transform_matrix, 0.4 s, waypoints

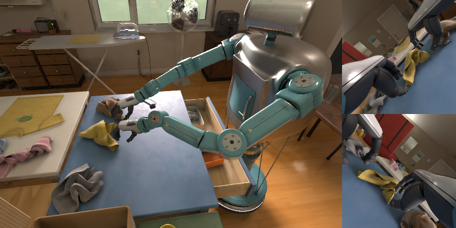R 745 -59 186, 42 8 -90, 89 17 43, 30, tips 15 25 124, 21 69 125, 4 69 125. L 724 83 186, 35 -9 -93, -90 24 -36, 30, tips 15 -24 124, 21 -70 126, 4 -69 125. Base. Camera 609 676 785, -13 -77 -63, -99 16 1
right matrix: -0.189 0.887 0.421 0.745 0.982 0.170 0.082 -0.059 0.002 0.429 -0.904 0.186; gripper: 0.030; thumb: 0.015 0.025 0.124; index: 0.021 0.069 0.125; middle: 0.004 0.069 0.125
left matrix: -0.262 -0.899 0.351 0.724 -0.965 0.244 -0.095 0.083 -0.001 -0.364 -0.931 0.186; gripper: 0.030; thumb: 0.015 -0.024 0.124; index: 0.021 -0.070 0.126; middle: 0.004 -0.069 0.125
base: 0.000 0.000 0.000

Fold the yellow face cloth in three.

right matrix: -0.254 0.832 0.493 0.779 0.967 0.218 0.130 -0.057 0.000 0.510 -0.860 0.179; thumb: 0.015 0.024 0.125; middle: 0.004 0.070 0.126
left matrix: -0.369 -0.896 0.246 0.754 -0.929 0.356 -0.096 0.068 -0.002 -0.264 -0.965 0.167
